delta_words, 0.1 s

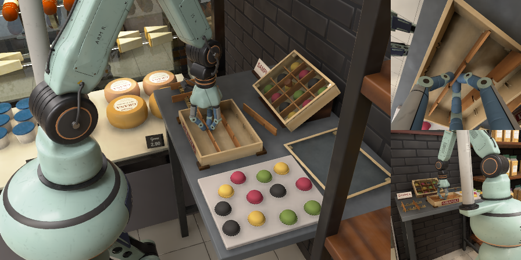R -10 711 935, -1 100 -1, 95 1 30, 5, tips 0 -12 147, 7 6 145, -7 6 146. Base. Camera 732, -4 61 79, 100 7 0

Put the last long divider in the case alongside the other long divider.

R right 3 up 22 away 1 open 13t500493499i507502501m494503500 B500500500
